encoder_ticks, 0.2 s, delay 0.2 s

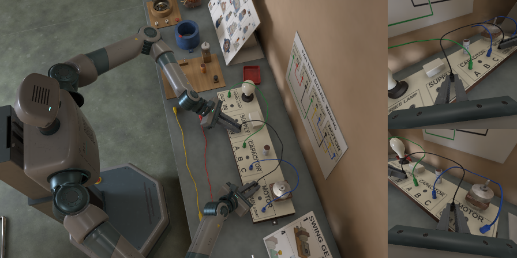R joints 66 56 -88 111 31 -34 51, 707 -221 61, 70 40 -59, 50 -87 0, 14. L joints 68 37 -90 111 21 -51 65, 707 51 59, 70 -40 -59, -50 -87 0, 14. Torso joints 664. Base. Camera 483 -669 1555, 2 45 -89, 98 -21 -8
2804,2690,1045,3308,2400,1665,2629,14,2817,2465,1025,3307,2281,1465,2789,14,664,0,0,2048

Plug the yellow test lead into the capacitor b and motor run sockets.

2804,2693,1048,3313,2395,1663,2630,24,2821,2467,1024,3311,2286,1463,2790,24,664,0,0,2048
